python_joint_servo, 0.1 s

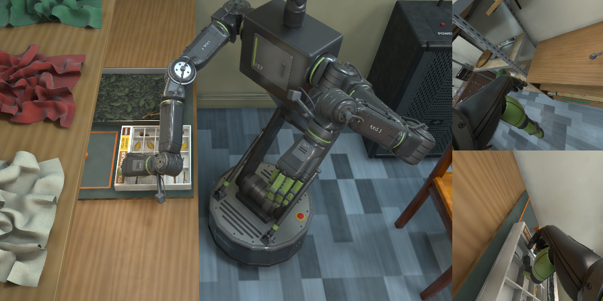R joints 81 -8 -115 40 -122 98 -96, 588 -121 40, -26 -48 -84, 76 -64 13, 6, tips 17 32 106, 18 62 108, 6 43 73, -10 41 62, -21 39 59. L joints 114 71 -76 101 86 -92 29, 463 376 384, 0 0 -100, -100 0 0, 96, tips 15 12 123, 21 -106 124, 4 -106 125, -13 -107 122, -28 -104 102. Torso joints 442. Base. Camera 1019 697 1231, -47 -44 -77, -72 69 5
right.servo_j([1.419, -0.134, -2.010, 0.698, -2.135, 1.712, -1.674])
right.gripper.move(0.006)
right.move_thumb(0.017, 0.032, 0.106)
right.move_index(0.018, 0.062, 0.108)
right.move_middle(0.006, 0.043, 0.073)
right.move_ring(-0.010, 0.041, 0.062)
right.move_little(-0.021, 0.039, 0.059)
left.servo_j([1.990, 1.240, -1.331, 1.758, 1.502, -1.610, 0.507])
left.gripper.move(0.096)
left.move_thumb(0.015, 0.012, 0.123)
left.move_index(0.021, -0.106, 0.124)
left.move_middle(0.004, -0.106, 0.125)
left.move_ring(-0.013, -0.107, 0.122)
left.move_little(-0.028, -0.104, 0.102)
torso.move(0.442)
base.move(0.000, 0.000, 0.000)

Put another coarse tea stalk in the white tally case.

right.servo_j([1.424, -0.132, -2.009, 0.706, -2.134, 1.716, -1.672])
right.move_thumb(0.018, 0.032, 0.106)
right.move_middle(0.006, 0.043, 0.074)
right.move_ring(-0.010, 0.041, 0.064)
right.move_little(-0.021, 0.039, 0.060)
